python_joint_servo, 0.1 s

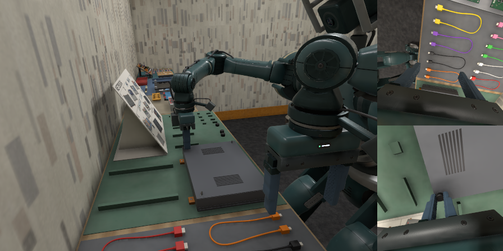R joints 101 33 -101 93 99 -85 60, 486 -130 56, 0 1 -100, 0 100 1, 17. L joints 140 69 -123 117 -68 95 134, 366 315 159, 0 -1 -100, 100 -1 0, 90. Torso joints 266. Base. Camera 570 576 407, -12 -92 -37, -99 15 -5
right.servo_j([1.763, 0.569, -1.755, 1.632, 1.731, -1.477, 1.044])
right.gripper.move(0.017)
left.servo_j([2.448, 1.203, -2.147, 2.046, -1.191, 1.659, 2.334])
left.gripper.move(0.090)
torso.move(0.266)
base.move(0.000, 0.000, 0.000)

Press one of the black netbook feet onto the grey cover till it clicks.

right.servo_j([1.761, 0.569, -1.757, 1.632, 1.729, -1.475, 1.044])
right.gripper.move(0.030)
left.servo_j([2.447, 1.202, -2.148, 2.046, -1.192, 1.658, 2.334])
